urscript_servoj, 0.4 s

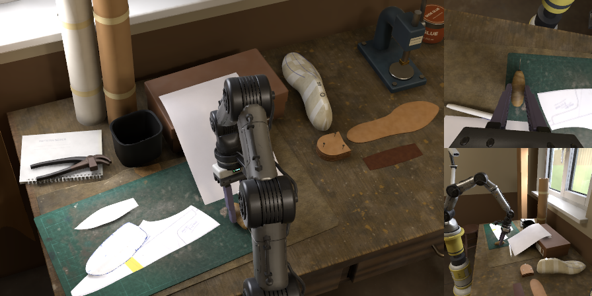R joints 11 31 29 90 -7 51 -10, 344 -89 787, -37 -3 -93, -9 100 0, 25. Camera -555 336 2148, 61 -25 -75, -36 -93 3
servoj([0.1851, 0.5416, 0.5082, 1.5673, -0.1291, 0.8977, -0.1716])
rq_move(175)

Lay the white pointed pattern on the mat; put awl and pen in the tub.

servoj([0.1185, 0.4867, 0.4547, 1.5296, -0.0684, 0.9195, -0.0691])
rq_move(191)
